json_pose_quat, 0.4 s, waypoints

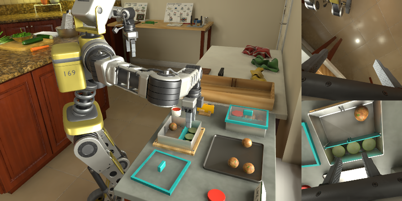R 365 -287 99, 0 0 -100, 67 74 0, 47. L 274 296 250, 0 0 -100, 0 100 0, 110. Base. Camera -46 -1061 637, 27 85 -45, 95 -32 -4
{"right": {"position": [0.365, -0.287, 0.099], "rotation": [0.000, -0.362, -0.932, -0.002], "gripper": 0.047}, "left": {"position": [0.274, 0.296, 0.250], "rotation": [0.000, 0.000, 1.000, 0.000], "gripper": 0.110}, "base": [0.000, 0.000, 0.000]}

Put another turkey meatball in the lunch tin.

{"right": {"position": [0.421, -0.441, 0.096], "rotation": [-0.001, -0.362, -0.932, 0.000]}}
